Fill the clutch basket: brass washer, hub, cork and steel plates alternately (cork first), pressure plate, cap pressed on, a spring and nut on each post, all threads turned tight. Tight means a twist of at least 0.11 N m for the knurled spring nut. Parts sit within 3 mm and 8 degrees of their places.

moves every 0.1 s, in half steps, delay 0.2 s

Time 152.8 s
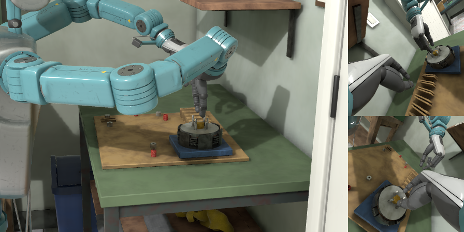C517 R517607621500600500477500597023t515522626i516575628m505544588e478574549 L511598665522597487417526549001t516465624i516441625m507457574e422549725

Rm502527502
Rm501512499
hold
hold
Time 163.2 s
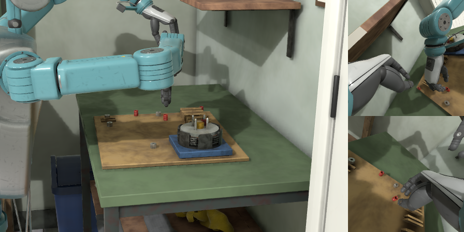C517 R494618684499600500501500600019t515530624i524563625m507564625e487572589 L494579700517599495405517527001t516465624i516441625m507457574e399536743

hold
hold
R500522500t500498500i500502500m500502500
R500540500500498498500
R500544500e500514500
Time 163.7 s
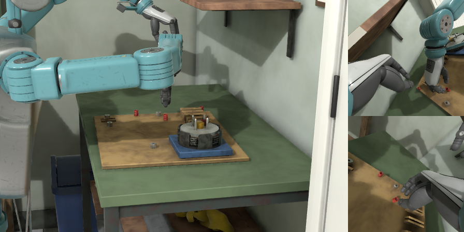C517 R494618684500600500502500600019t515530624i524563625m507564625e487572589 L494579700517599495405517527001t516465624i516441625m507457574e399536743

R498536500
R498526500
R500518500
hold
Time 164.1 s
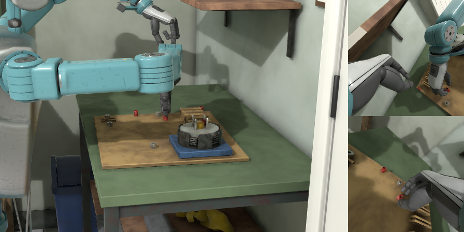C517 R493627684501600500501500600022t515528624i524565625m507565625e487575589 L494579700517599495405517527001t516465624i516441625m507457574e399536743

R500502500
hold
hold
Rt500505500i500495500m500495500
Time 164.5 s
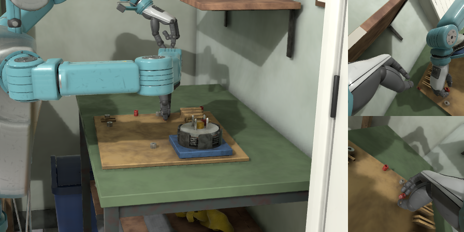C517 R493629685501600500501500600022t515528624i524565626m507565625e488576589 L494579700517599495405517527001t516465624i516441625m507457574e399536743

hold
Rt500505500i500494500m500494500
Rt500504500i500494500m500494500
Rt500504500i500494500m500494500
Rt500504500i500494500m500494500
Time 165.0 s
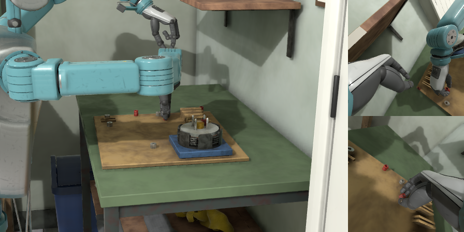C517 R493629685501600500501500600012t515533624i524560626m507560626e488576589 L494579700517599495405517527001t516465624i516441625m507457574e399536743

Rt500501499i500498499m499498499
Rt501506498i499498499m499498498
R500502500t501508498i499498499m499497498
hold
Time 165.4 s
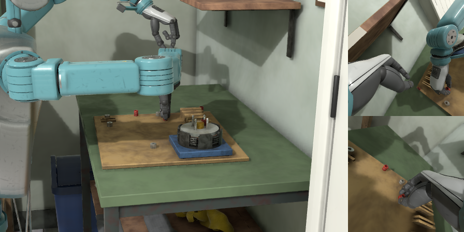C517 R493629685501600500501500600008t515533625i524555626m506556626e488576589 L494579700517599495405517527001t516465624i516441625m507457574e399536743

Ri499496499m500497499
Rt500506498
R500496500
R500490498t500505499i499497499
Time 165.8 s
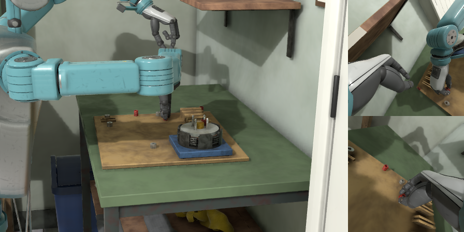C517 R493629685501600500501500600006t515535625i524556626m506556626e488576589 L494579700517599495405517527001t516465624i516441625m507457574e399536743

R503480486t500504499
R505468463
R513460439i500498499m500498499
R519456418
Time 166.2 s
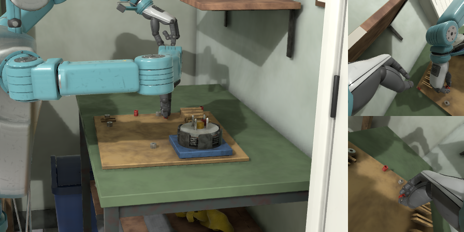C517 R494626682501600500501500600007t515534625i524556626m506556626e488575588 L494579700517599495405517527001t516465624i516441625m507457574e399536743

R525456410500502502500e489484417
R530458407500504500500t500506498i499497499e483482417
R532460407498510500500m500497499e477484418
R532460405498516500500
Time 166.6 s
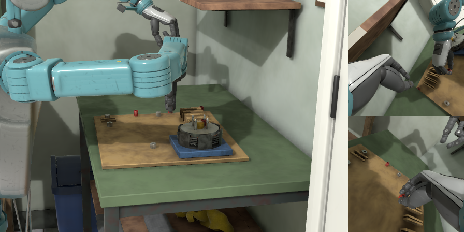C517 R498617665501600501502499600007t515535625i524556626m506556626e486572572 L494579700516599495405517527001t516465624i516441625m507457574e399536743

R532462405500520500500
R534464407500522502500
R536468407498522502500
R536474405498522500500
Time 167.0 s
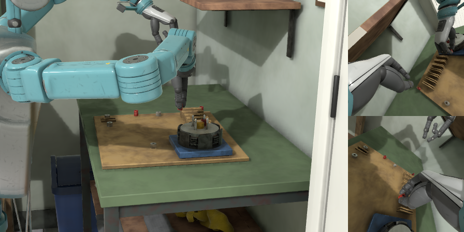C517 R505608644501600501515499599006t515535624i524556626m506556626e480570555 L494579700517599495405517527001t516465624i516441625m507457574e399536743

R529486419498518500500
R520498446500512500500
R512504475500508500500
R505504492
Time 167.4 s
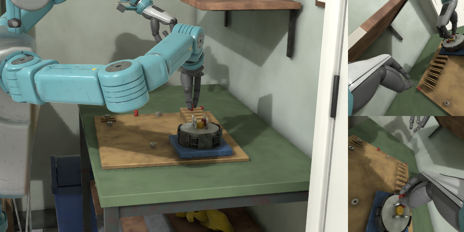C517 R512604626500600500529500596006t515535624i524556626m506556626e473571542 L494579700517599495405517527001t516465624i516441625m507457574e399536743

hold
R500500500
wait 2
R498508502
R498516502e500498500
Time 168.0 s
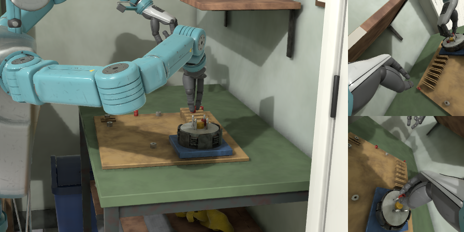C517 R513604624500600500531500595006t515535624i524556626m506556626e472572540 L494579700517599495405517527001t516465624i516441625m507457574e399536743

R500522500e498496498
R500524500e498506496
R500528500e500510498
R500530500t499506499
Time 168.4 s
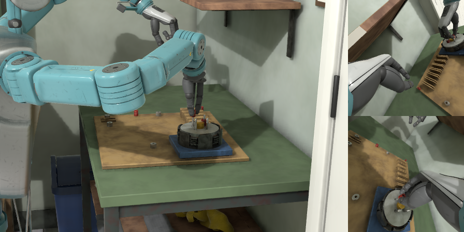C517 R513608624500600500531500595006t515535624i524556626m506556626e471571540 L494579700517599495405517527001t516465624i516441625m507457574e399536743

R500524500
R500516498
hold
hold
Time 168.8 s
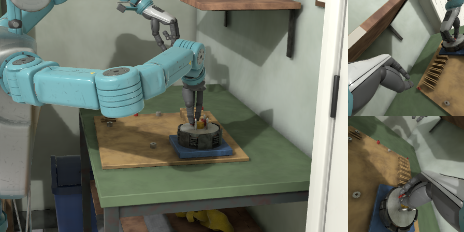C517 R513613624500600500531500595006t514535625i524556626m506557626e471573539 L494579700517599495405517527001t516465624i516441625m507457574e399537743

hold
hold
Rt500503499i500498499m500498499 L491498515
Rt500499500i500499500m500499500 L481494532
R500498502i500501500m500501500 L478494552
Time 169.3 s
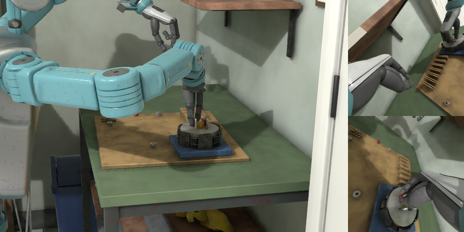C517 R513614624500600500531500595006t514535625i524556626m506557626e471574539 L494579700517599495405517527001t516465624i516441625m507457574e399536743

R500494502t500499500i500502500m500502500 L481498564
R500486504t500498500i500503500m500503500 L486504569e474518530
R501476506t500497500i500504500m500503500 L490506569
R501466516498502500500t500496500i500507500m500506500 L494504551
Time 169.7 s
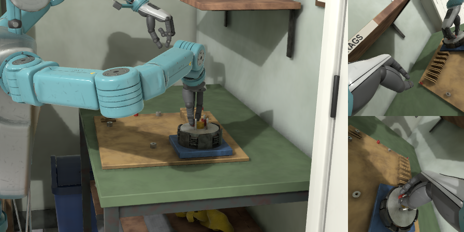C517 R513613624500600500531500595009t514533625i524557626m506558626e471573539 L490578710517598495405517527001t516465624i516441625m507457574e394539749

R503464534498506500500t501498500i500505500 L499504532e497524516
R507470562500512500500m500503500
R511482583500514500500
R510496597500516500500 L500498500
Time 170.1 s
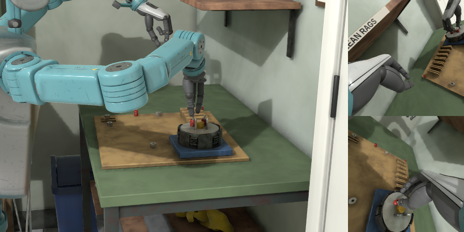C517 R513607628500600499533500594019t514530625i524563626m506563626e473571543 L489579721517599495405517527001t516465624i516441625m507457574e391544754

R510508601500518500500m500500499e535482583
R513516603500516500500e529482588
R513516603502516498500
R510518601502516498500
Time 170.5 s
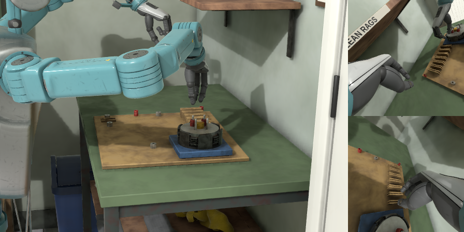C517 R515605648499600499544501590019t515530625i524564626m506564626e482567559 L489579722517599495405517527001t516465624i516441625m507457574e391544754

R510522601500518500500
R512522601500518500500
R512522601502516498500e501502604
R510524601502516498500e491502603
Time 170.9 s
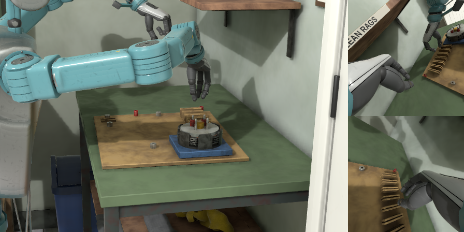C517 R518609670499600499555501584019t515530625i524564626m506564625e486565580 L489579722516599496405517527001t516465624i516441625m507457574e391544754

R512526601500516498500
R512526601500516498500
R512526595502516498500
R508520570502512498500
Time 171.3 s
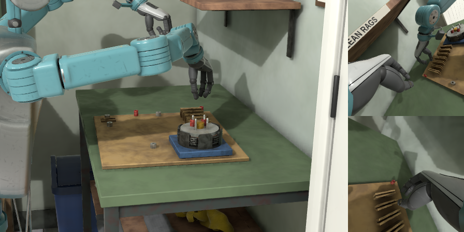C517 R521614692499600499565501576019t515530625i524564626m506564625e485566604 L489579722517599496405517527001t516465624i516441625m507457574e391544754

R505510540502508498500
R503504516
R502502506
R502502502500500500500
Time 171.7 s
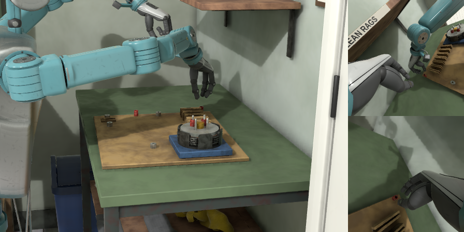C517 R522618707500600499571500570019t515530625i524564626m506564625e478571623 L489579722516599495405517527001t516465624i516441625m507457574e391544754

R500500500
hold
hold
hold
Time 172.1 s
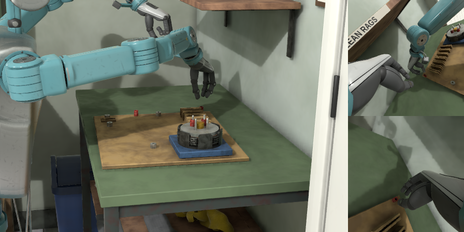C517 R522619708500600500572500570019t515530625i524564626m506564625e477571624 L489579722517599495405517527001t516465624i516441625m507457574e391544754

R500520500t500499499i500502499m500501500
R500540500
R500546500t500499500i500501500
R500536502
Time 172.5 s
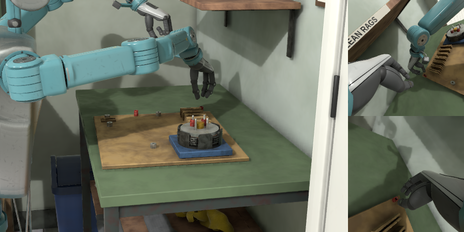C517 R522620708500600500572500570020t515530625i524564625m506564625e478572623 L489579722517599495405517527001t516465624i516441625m507457574e391544754

R498526500
R498516500 L500500500
R500508500
hold
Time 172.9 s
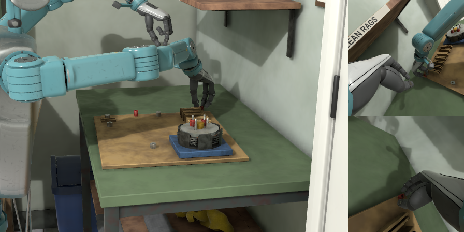C517 R522628708500600500572500570022t515528625i524565625m506565625e478576623 L489579722517599495405517527001t516465624i516441625m507457574e391544754

hold
Rt500504500i500497500m500498500
Rt500506500i500495500m500495500
Rt500506500i500495500
Rt500506500i500495500m500495500
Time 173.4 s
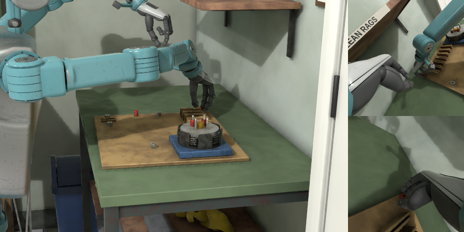C517 R522629708500600500572500570020t515529625i524564625m506565625e478576624 L489579722517599495405517527001t516465624i516441625m507457574e391544754

Rt500505500i500495500m500495500
Rt500506500i500495500m500495500
Rt500502499i500499499m500499499
R500502500t501506498i499498499m500498499
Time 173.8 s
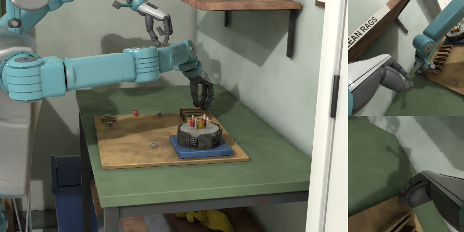C517 R522629708500600500572500570008t515536625i524558626m506559626e478576624 L489579722517599495405517527001t516465624i516441625m507457574e391544754

Rt501508497i499498499m500498498
Ri499497499m500497498
R500500500t500507498i499496499
R500494500
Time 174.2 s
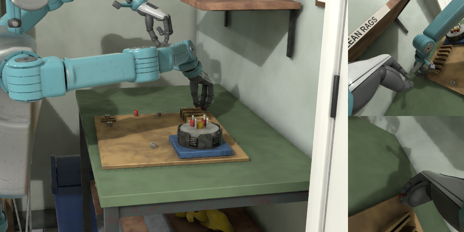C517 R522629708500600500572500570007t515537625i524558626m507559625e478577624 L489579722517599495405517527001t516465624i516441625m507457574e391544754

R500484496e504486496
R500468482e510472477
R501456466
R501450442500502500500
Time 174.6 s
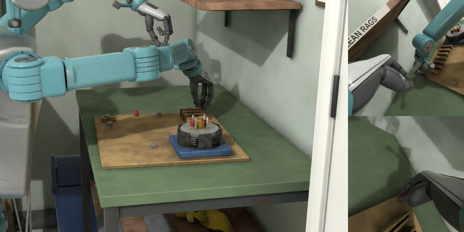C517 R522628708500600500572500570006t515537625i524558626m507559625e478575623 L489579722517599495405517527001t516465624i516441625m507457574e391544754

R499454422
R501458412
R500464408e518470402
R500470404500502502500
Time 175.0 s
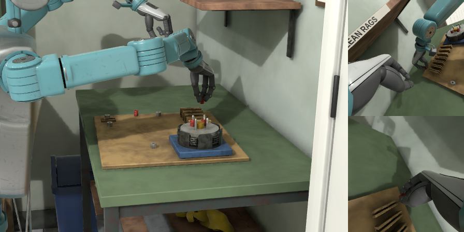C517 R522618696501600500572500569006t515537625i524558626m507559625e483568609 L489579722517599495405517527001t516465624i516441625m507457574e391544754

R500472402
R500474402
R500476402
R500478404e486490409
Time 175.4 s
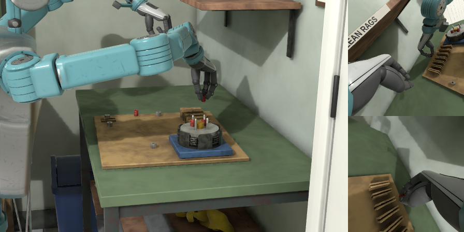C517 R522611676501600501573499568006t515537625i524558626m507559625e486563588 L489579722517599495405517527001t516465624i516441625m507457574e391544754

R500480402498502500500
R500482402
R502484402
R502486402
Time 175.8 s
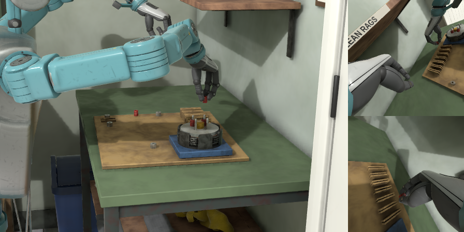C517 R522606655501600500573499568006t515537625i524558626m507559625e483562568 L489579722517599495405517527001t516465624i516441625m507457574e391544754

R500490402500502502500
R500496402
R500500408e460516433
R500506432e468508453
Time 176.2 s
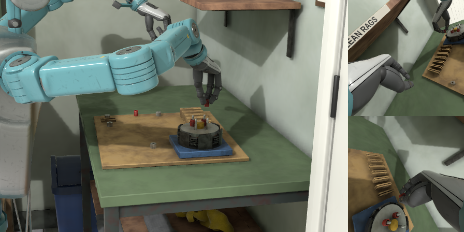C517 R522603633500600500574499567006t515537625i524558626m507559625e477565549 L489579722517599495405517527001t516465624i516441625m507457574e391544754

R499508462
R501506484
hold
hold
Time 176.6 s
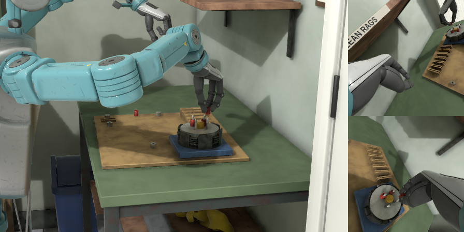C517 R522604618500600500574499567006t515537625i524558626m507559625e470568538 L489579722517599495405517527001t516465624i516441625m507457574e391544754

hold
hold
R498508500
R498516498
R498522498
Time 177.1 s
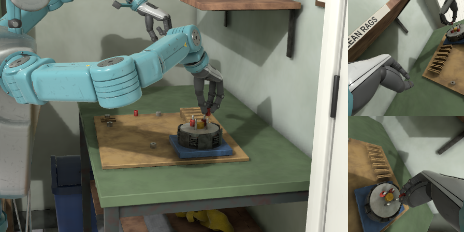C517 R522604618500600500574500567006t515537625i524558626m507559625e469568538 L489579722517599495405517527001t516465624i516441625m507457574e391544754

R500524500
R500528500
R500530500
R500524500
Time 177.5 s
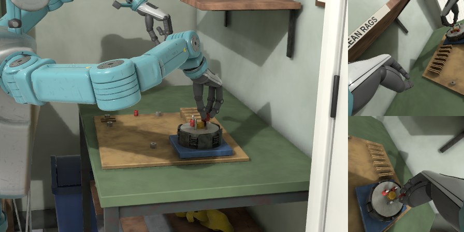C517 R522608617500600500574500567006t515537625i524558626m507559625e469569538 L489579722517599495405517527001t516465624i516441625m507457574e391544754

R500514500
R500506500
hold
Rm499497500
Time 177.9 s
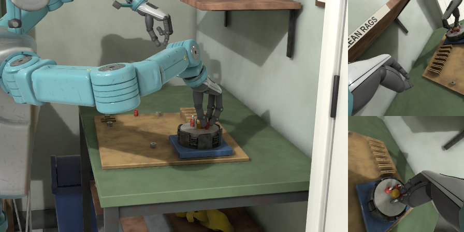C517 R522613617500600500574500567006t515537625i524558626m507559625e469571537 L489579722517599495405517527001t516465624i516441625m507457574e391544754

hold
Rt500505499i500497499m500498500
Rt500502500i500499500m501499499
Rt500499500i500501500m501501499
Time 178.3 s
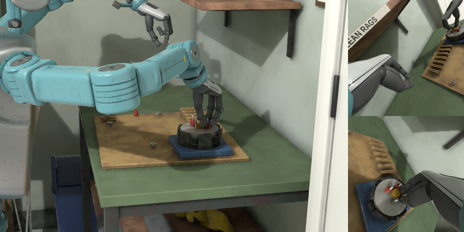C517 R522614617500600500574500567006t515537625i524558626m506559626e469571537 L489579722517599495405517527001t516465624i516441625m507457574e391544754

Rt500499500i500502500m500501499
Rt500498500i500502500m500502500
Rt500498500i500503500m500503500
Rt500494500i500505500m500505500
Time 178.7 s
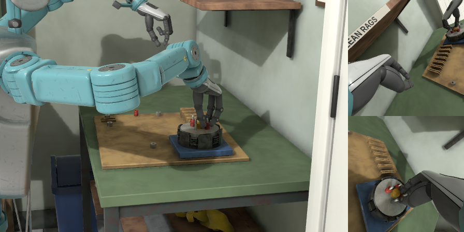C517 R522614617500600500574500567009t515535625i524559626m507560625e469571537 L489579722517599495405517527001t516465624i516441625m507457574e391544754

hold
Rt500497499i500502499m500501500
hold
hold
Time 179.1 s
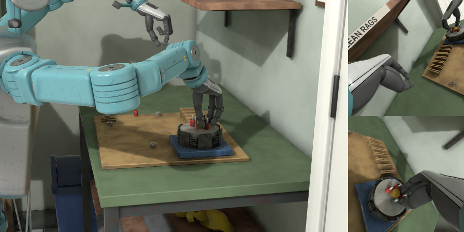C517 R522614617500600500574500567017t515532625i524563626m507564625e469571537 L489579722517599495405517527001t516465624i516441625m507457574e391544754

R500498500
R502494500
R502486502
R498478504498502500500
R491468515498504500500
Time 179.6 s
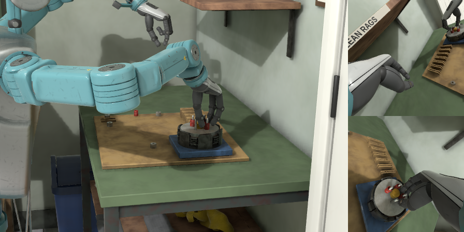C517 R522613617500600500574500567019t515530624i524564625m507564625e469571537 L489579722517599495405517527001t516465624i516441625m507457574e391544754

R480464530500506500500
R464470551500510500500
R454480568500512500500e523472538
R446494579500514500500e528470552
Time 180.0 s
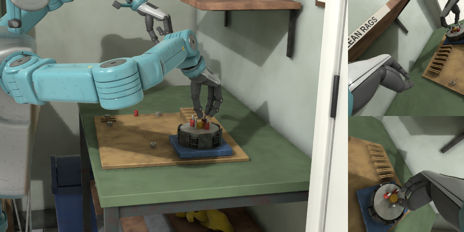C517 R520607621500600500576500565019t515530624i524564625m507564625e471568540 L489579722517599495405517527001t516465624i516441625m507457574e391544754

R443504583500516500500e531472562
R443512583500514500500e532476574
R443514583500514500500e531478580
R443516583500516500500e528478592
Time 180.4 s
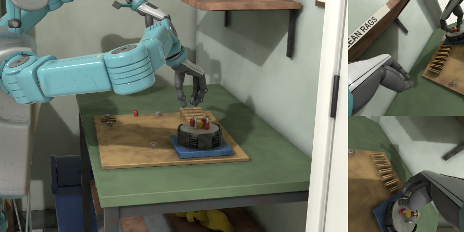C517 R509605637500600499582500557019t515530624i524564625m507564625e477562551 L489579722516599495405517527001t516465624i516441625m507457574e391544754

R443516585500516500500e524482598
R443518585502514500500e517484603
R443518583502514500500e509486608
R443520581500516502500e501488610
